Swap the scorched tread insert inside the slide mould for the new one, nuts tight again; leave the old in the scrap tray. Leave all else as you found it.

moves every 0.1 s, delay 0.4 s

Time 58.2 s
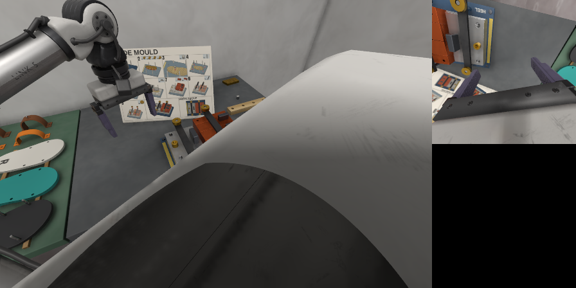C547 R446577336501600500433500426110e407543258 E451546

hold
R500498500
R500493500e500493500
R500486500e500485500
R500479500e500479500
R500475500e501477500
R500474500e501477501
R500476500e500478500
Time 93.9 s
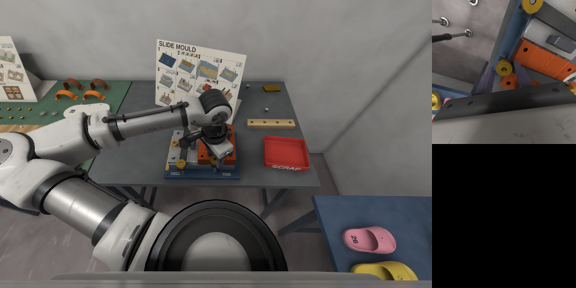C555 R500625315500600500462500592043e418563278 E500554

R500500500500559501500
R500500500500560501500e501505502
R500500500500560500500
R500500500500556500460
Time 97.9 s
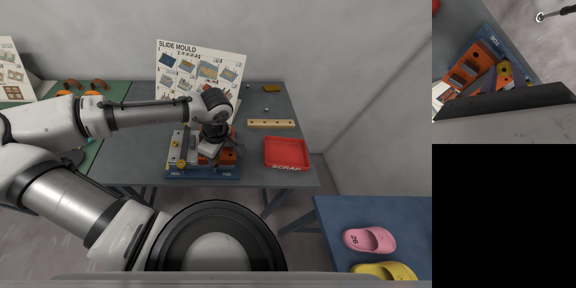C555 R500624315500600500451500413031e420548276 E500554

R506479507500513500500
R513488514500527500500
R518498520500541500500e513510531
R522504525499550501500e516514539
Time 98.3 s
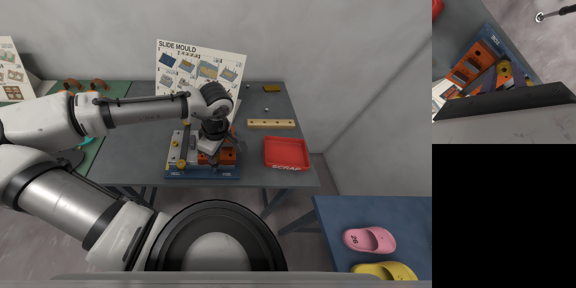C555 R501618316500600500448500414031e421546275 E500554

R524504528500555501500e518515539
R525504528500557500500e519517537
R525504528500557500500e520517534
R525503528500557500500e523516533
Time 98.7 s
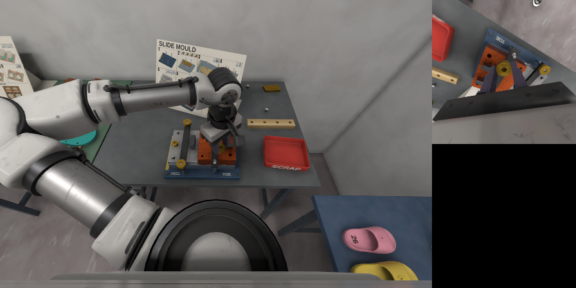C555 R508616323500600500412500452031e425550286 E500554

R525503529501558500500e523515530
R525504528501558500500e524514528
R525504528500557500500e526513527
R525504528500557501500e526512525
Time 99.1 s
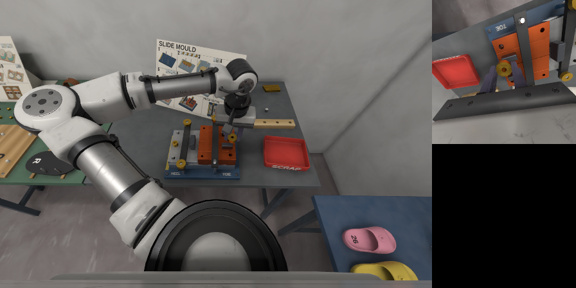C555 R518617335500600499405500531031e434556301 E500554

R525504528501558500500e528509523
R525504528501558500500e527511521
R525504528500557500500e528511520
R525511528500557500500e530510519
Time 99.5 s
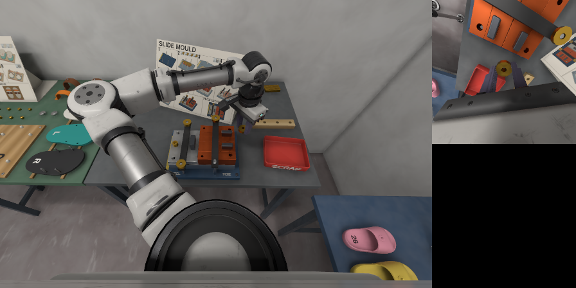C555 R527619345500600499449501586031e442561310 E500554

R524521527500555500500e527513516
R519536523501546500500e523520513
R515548517501535500500e517526510
R509552510501521500500e511528505
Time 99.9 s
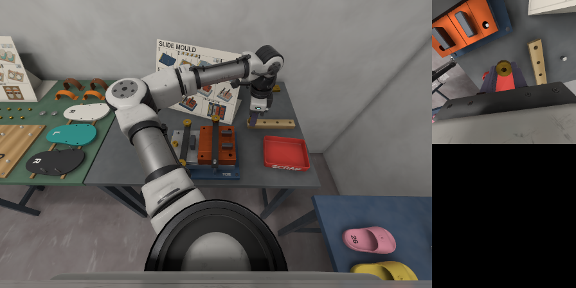C555 R539622358500600499539501592031e457567321 E500554

R504547505501511500500e506525502
R501536501e502517500
R499525500
R499515500
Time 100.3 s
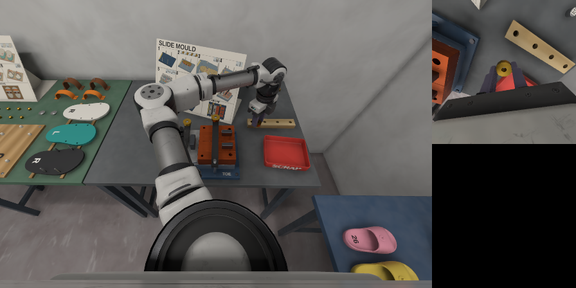C555 R546640365499600500580501560031e465576325 E500554

R499512500500500499514
R500506500
hold
hold
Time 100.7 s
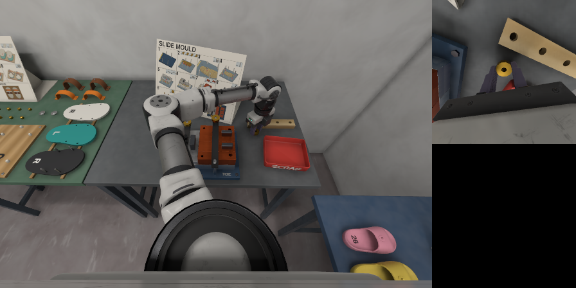C555 R546652366500600500582500557031e466582325 E500554

hold
R500500500
hold
hold
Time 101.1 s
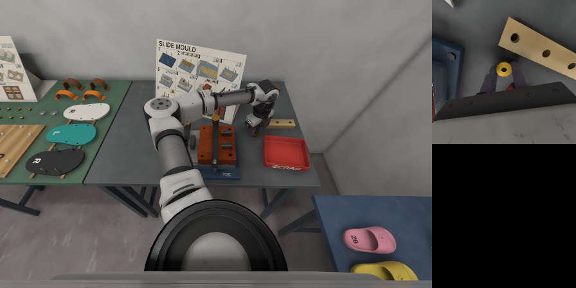C555 R546653366500600500582500557044e465583325 E500554

R500489500
R499475500
R495457500500503501500e494475499
R488446499500508501500e489470497
R477443499499516500500
R466447498499523500500
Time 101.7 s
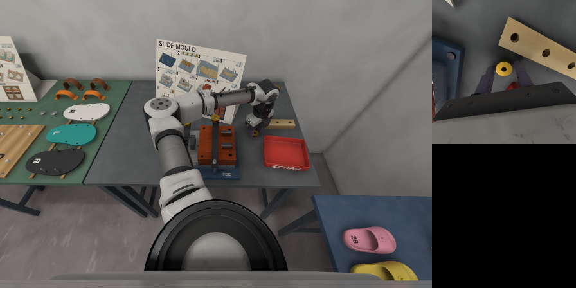C555 R546650366501600500582499557045e465581325 E500554

R453458498499530501500e467478480
R445466497500536501500e461483474
R442473497499538500500e460491471
R444478497499537500500e465496472
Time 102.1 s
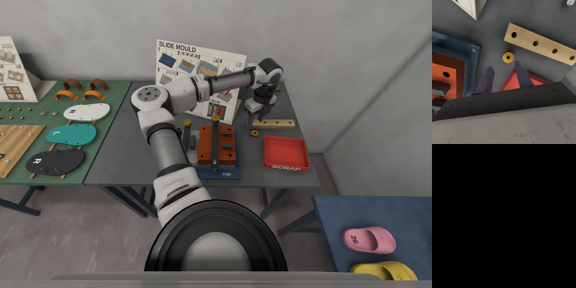C555 R541632366500600500588500547045e461573323 E500554

R452483498499532501500e473496476
R462488499500526501500e480498481
R474496499500518501500e487500487
R484504499500511500500
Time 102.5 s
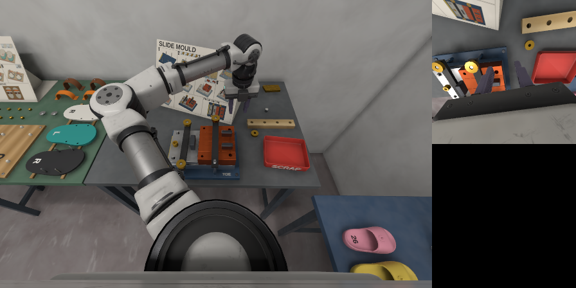C555 R517615365501600500600499494045e442566310 E500554

R493509500499505500500
R498510500
R500508500
R500505500
